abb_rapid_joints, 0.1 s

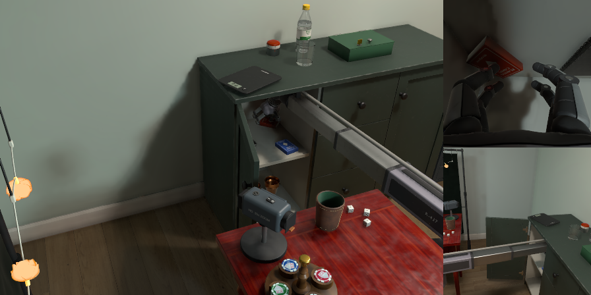R joints 67 251 315 1 -57 -92, 514 -1084 494, 23 -49 -84, 91 41 0, 55, tips 18 -37 147, 18 34 147, -18 34 147, -18 -34 147. Torso joints 370. Camera 822 876 1638, -4 -83 -56, -100 5 -1
MoveAbsJ [67.0,250.7,314.9,1.1,-57.2,-91.7], vmax, fine, tool0;
g_MoveTo 55.1;
Set_thumb [18.4,-36.9,146.9];
Set_index [18.4,34.2,146.9];
Set_middle [-18.4,34.2,146.9];
Set_ring [-18.4,-33.9,146.9];
Set_torso [370.2];

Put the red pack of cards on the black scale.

MoveAbsJ [66.8,261.7,317.8,-3.7,-58.3,-83.0], vmax, fine, tool0;
g_MoveTo 51.4;
Set_thumb [18.4,-35.0,146.9];
Set_index [18.4,30.3,146.4];
Set_middle [-18.4,30.3,146.4];
Set_ring [-18.4,-29.7,146.4];
Set_torso [371.4];
